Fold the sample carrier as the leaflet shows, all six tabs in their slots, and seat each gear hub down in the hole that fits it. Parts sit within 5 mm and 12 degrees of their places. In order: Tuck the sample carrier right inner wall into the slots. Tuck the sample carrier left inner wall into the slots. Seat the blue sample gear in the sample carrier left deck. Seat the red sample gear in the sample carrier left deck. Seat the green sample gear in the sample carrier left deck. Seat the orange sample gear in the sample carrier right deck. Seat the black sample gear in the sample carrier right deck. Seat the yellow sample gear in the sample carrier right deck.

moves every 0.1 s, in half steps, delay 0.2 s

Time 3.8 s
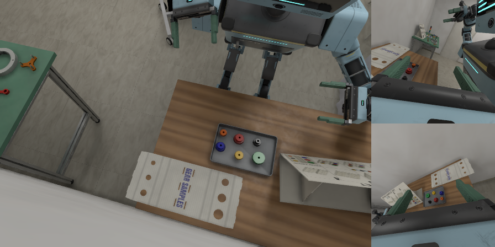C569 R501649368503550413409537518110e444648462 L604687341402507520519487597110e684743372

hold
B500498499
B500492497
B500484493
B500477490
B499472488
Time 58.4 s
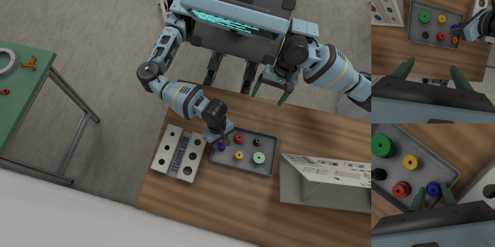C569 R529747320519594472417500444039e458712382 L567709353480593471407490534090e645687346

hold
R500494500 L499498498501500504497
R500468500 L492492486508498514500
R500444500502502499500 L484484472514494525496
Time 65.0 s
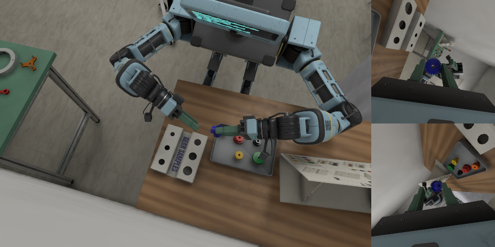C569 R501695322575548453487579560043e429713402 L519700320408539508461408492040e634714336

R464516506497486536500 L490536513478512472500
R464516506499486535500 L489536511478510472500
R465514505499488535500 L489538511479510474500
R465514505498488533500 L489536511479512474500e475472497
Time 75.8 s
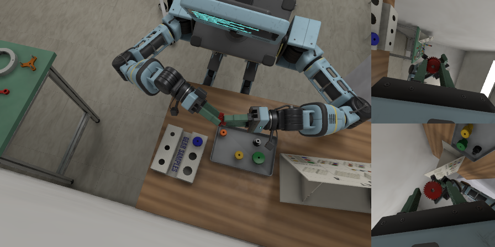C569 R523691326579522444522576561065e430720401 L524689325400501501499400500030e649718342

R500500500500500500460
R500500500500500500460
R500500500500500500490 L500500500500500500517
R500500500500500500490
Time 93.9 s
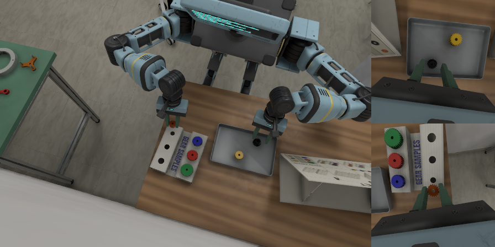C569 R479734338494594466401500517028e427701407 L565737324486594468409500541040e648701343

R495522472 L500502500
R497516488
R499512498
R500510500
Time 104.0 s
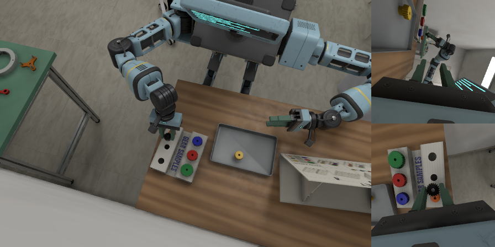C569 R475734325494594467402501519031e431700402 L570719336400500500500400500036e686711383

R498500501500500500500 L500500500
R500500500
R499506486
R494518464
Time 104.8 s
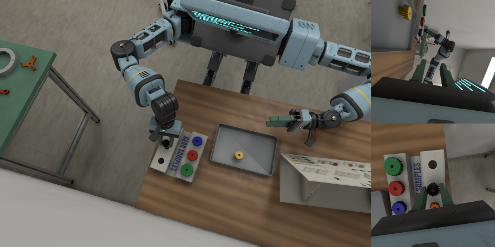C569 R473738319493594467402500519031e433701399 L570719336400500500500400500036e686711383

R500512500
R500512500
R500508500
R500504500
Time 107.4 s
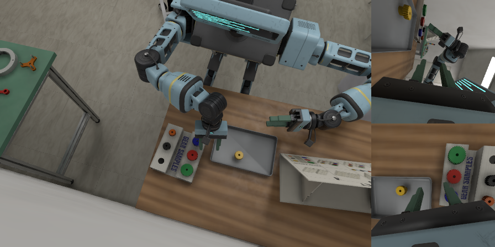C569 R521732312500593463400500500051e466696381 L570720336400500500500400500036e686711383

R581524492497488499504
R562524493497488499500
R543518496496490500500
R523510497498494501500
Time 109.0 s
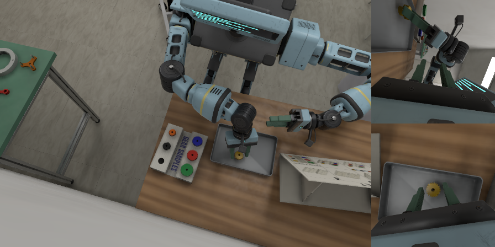C569 R546747310505591460401500487047e480704377 L570719336400500500500400500036e686711383

R500500500501500502460
R500500500501500502460
R500500500500500500460
R500500500500500500490
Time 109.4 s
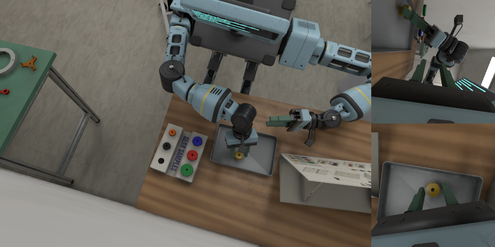C569 R546747310505592460401500487035e481704376 L570719336400500500500400500036e686711383

R500494500500500500490
R500468500500500500490
R494442500
R466436501500504500500
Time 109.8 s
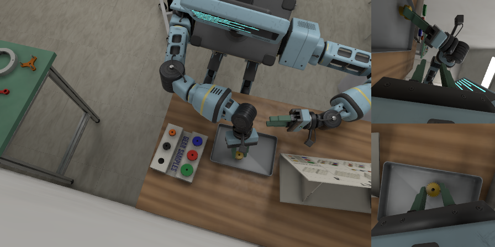C569 R546744310505592460401500487034e481702377 L570720336400500500500400500036e686711383

R431444499500508500500
R413454498499510498500
R408466500500512500500
R404478502500512500500
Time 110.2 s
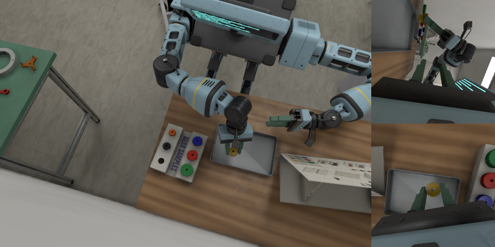C569 R533732310503591459400500492034e472696379 L570719336400500500500400500036e686711383

R401488500500510500500
R401496500502510499500e433494527
R401500500503512501500e438498529
R401500500501512502500
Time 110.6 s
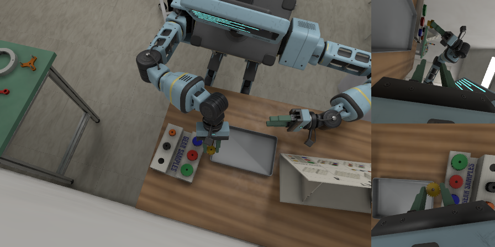C569 R512729310500591459400500501034e457695385 L570720336400500500500400500036e686711383

R401502500500510500500
R400506499500510500500
R403510500500512500500
R410514501500512500500
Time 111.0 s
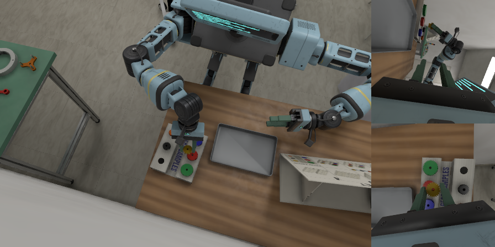C569 R489729311496591460400500509034e444697391 L570719336400500500500400500036e686711383

R421516501500510500500
R440516500501510502500
R457514500501510502500
R478508500500508500500
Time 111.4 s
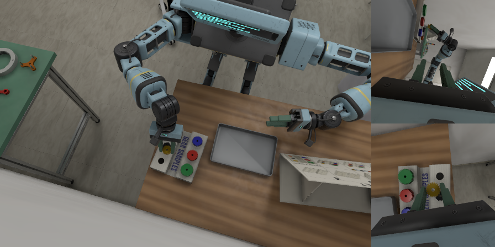C569 R472733311493591460402500518034e436700397 L570719336400500500500400500036e686711383

hold
R500498500
hold
hold
hold
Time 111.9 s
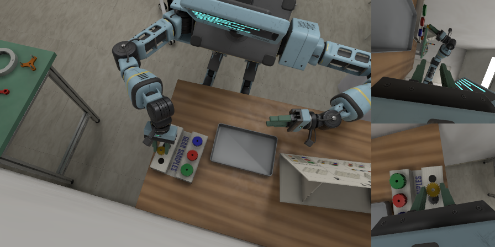C569 R469733311492592461402500521034e435700398 L570719336400500500500400500036e686711383

R496512474
R493524451
R496526463
R499518486
R499512496
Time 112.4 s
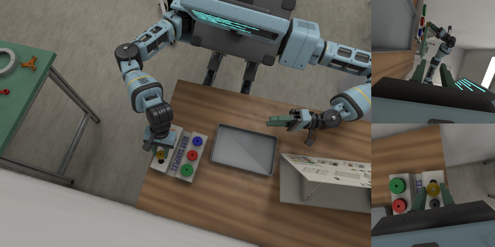C569 R468737304492592461402500521034e439702394 L570720336400500500500400500036e686711383

R499510498
R500510500
R500510500
R500510500
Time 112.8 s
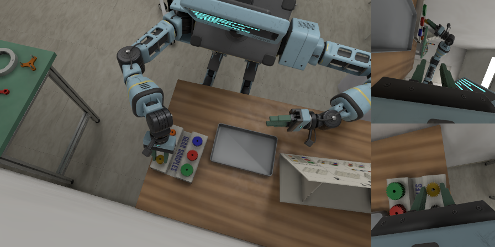C569 R468740304492592461402500521034e439704394 L570719336400500500500400500036e686711383

hold
hold
R499506498
R499504498
R501502497
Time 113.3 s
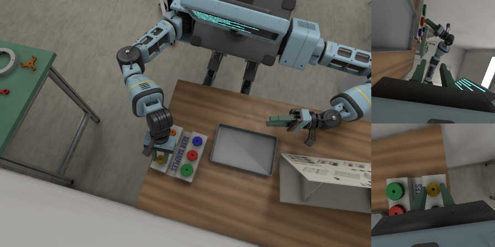C569 R468740304492591460402500521034e439704394 L570719336400500500500400500036e686711383

R502502499
R503502501
R501502504
R500502504
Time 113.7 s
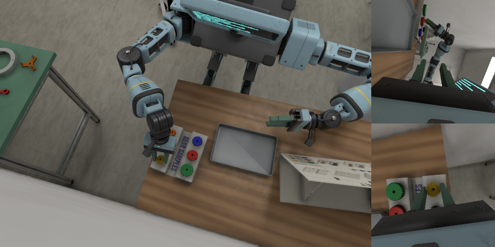C569 R468740303491591460402500521034e439704394 L570719336400500500500400500036e686711383

R497502503
R496502500
R495504498
R499504498
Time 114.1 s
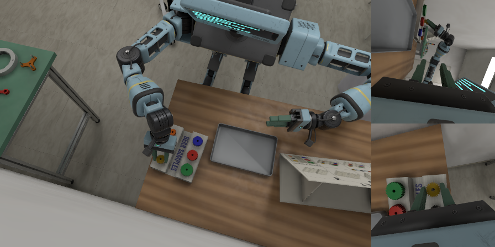C569 R468740304492591460402500521034e439704394 L570719336400500500500400500036e686711383

R504504499
hold
hold
hold
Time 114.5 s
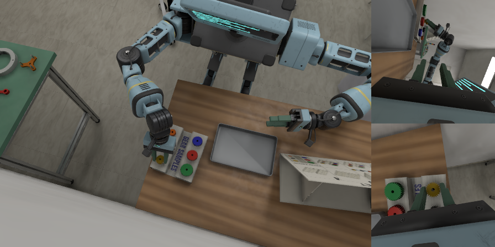C569 R468741304492592461402500521034e439704394 L570719336400500500500400500036e686711383

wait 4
R502510499
R502520499500498500514
R500516500
R498506501500500500500
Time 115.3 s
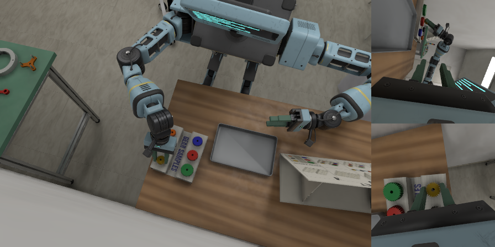C569 R468743304492592461402500520037e439705394 L570719336400500500500400500036e686711383

R500500500
R500494500
R500468500e504476500
R498444505
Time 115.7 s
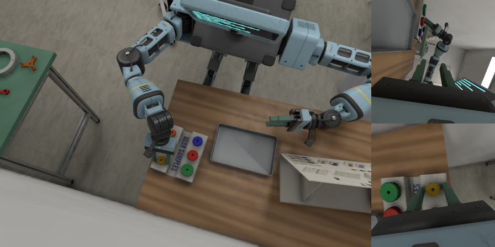C569 R468743304492592461402500520048e439705394 L570719336400500500500400500036e686711383

R483450528
R463470549
R454478559
R459476559
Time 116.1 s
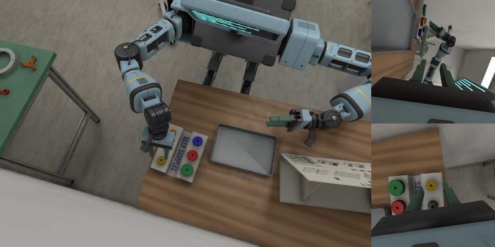C569 R464733309492591460402500520048e434700398 L570719336400500500500400500036e686711383

R463474553
R466474546
R474480536
R482488526
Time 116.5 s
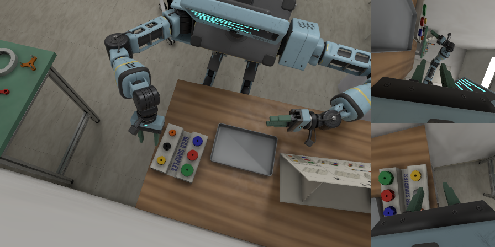C569 R456728321492591460402500520048e425699409 L570719336400500500500400500036e686711383

R490494513
R497498503
hold
hold
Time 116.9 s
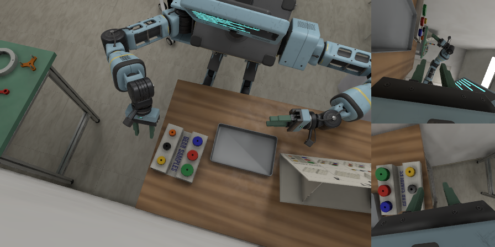C569 R453726325492591460402500520048e423699412 L570719336400500500500400500036e686711383

hold
hold
hold
hold
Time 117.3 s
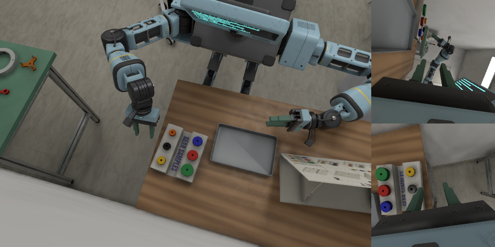C569 R454726325492591461402500520048e423699412 L570719336400500500500400500036e686711383

hold
hold
hold
hold
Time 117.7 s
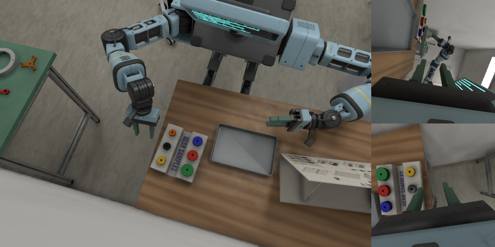C569 R454726325492591461402500520048e423699412 L570719336400500500500400500036e686711383

done
